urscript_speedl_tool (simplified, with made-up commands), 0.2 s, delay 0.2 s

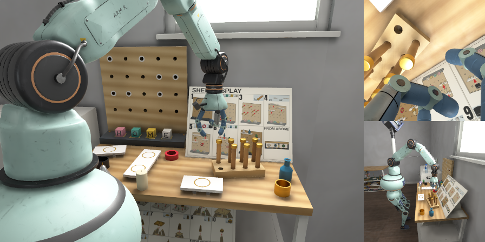R 109 363 883, 0 100 -10, -22 10 97, 53, tips 0 29 102, 32 19 147, -33 19 147. Base. Camera 502, -1 33 94, 100 2 0

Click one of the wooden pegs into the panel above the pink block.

speedl(in_tool([-0.002, -0.006, 0.000, 0.00, 0.00, 0.00]), a=5)
rq_move(160)
set_thumb([0.000, 0.000, 0.000])
set_index([0.000, 0.000, 0.000])
set_middle([0.000, 0.000, 0.000])
set_base([0.000, 0.000, 0.00])
